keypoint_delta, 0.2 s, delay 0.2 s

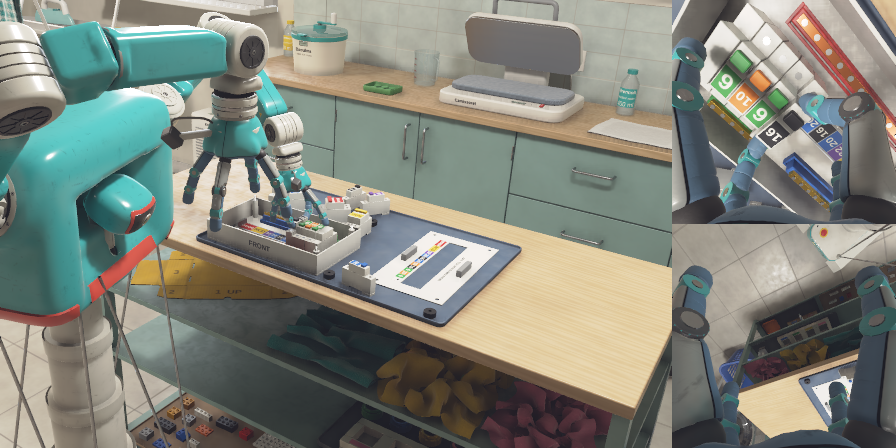R -125 389 938, 0 100 0, 25 0 97, 126, tips 0 -73 123, 72 0 123, 0 72 123, -72 0 123. L -63 677 1544, 18 98 -11, -56 1 -83, 38, tips 0 24 122, 76 0 121, 0 -27 123, -76 0 122. Base. Camera 756, 1 40 91, 100 -4 0

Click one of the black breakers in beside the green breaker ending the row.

R500500500 L499518500509500513493500488t500467478i500500500m500546462r500500500 B500500500
